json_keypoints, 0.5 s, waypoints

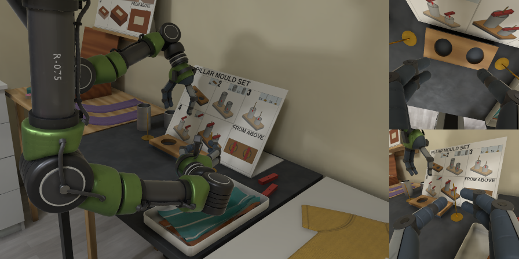R 492 -67 953, 79 61 0, 61 -79 0, 20, tips 0 -19 145, 12 18 147, -12 18 146. L 603 197 969, -2 4 -100, 25 -97 -4, 71, tips 0 45 145, 12 -44 147, -12 -44 146. Base. Camera -129 -767 1394, 59 71 -39, 78 -63 5
{"right": {"points": [396.7, -140.9, 952.3, 479.4, -51.7, 952.7, 503.9, -83.2, 952.7], "thumb": [0.0, -19.1, 145.3], "index": [11.5, 17.7, 146.8], "middle": [-11.5, 18.3, 146.5]}, "left": {"points": [605.6, 192.1, 1089.3, 614.2, 152.7, 967.4, 591.5, 241.1, 971.4], "thumb": [0.0, 44.8, 145.4], "index": [11.5, -43.7, 146.5], "middle": [-11.5, -43.7, 146.4]}, "base": [0.0, 0.0, 0.000]}

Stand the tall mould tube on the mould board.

{"right": {"points": [397.1, -140.3, 952.4, 480.1, -51.4, 952.5, 503.9, -82.2, 952.5], "thumb": [0.0, -19.3, 145.9], "index": [11.5, 18.0, 146.9], "middle": [-11.5, 18.1, 147.2]}, "left": {"points": [580.5, 374.2, 1079.6, 597.9, 331.4, 959.7, 563.1, 416.6, 959.6], "thumb": [0.0, 44.6, 145.3], "index": [11.5, -43.5, 146.4], "middle": [-11.5, -43.6, 146.2]}, "base": [0.1, -0.2, 0.000]}
